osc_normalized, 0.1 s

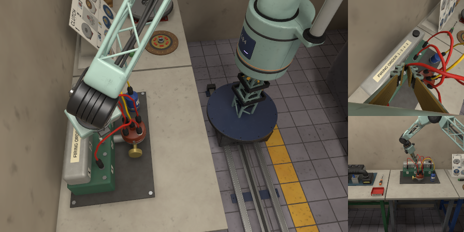R 906 303 231, 14 -45 -88, -95 -30 0, 10. Base. Camera 809 826 991, -19 -51 -84, -94 34 0

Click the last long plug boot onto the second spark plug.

[0.002, 0.008, -0.043, 0.000, 0.000, 0.000, 1.00, 0.000, 0.000, 0.000]
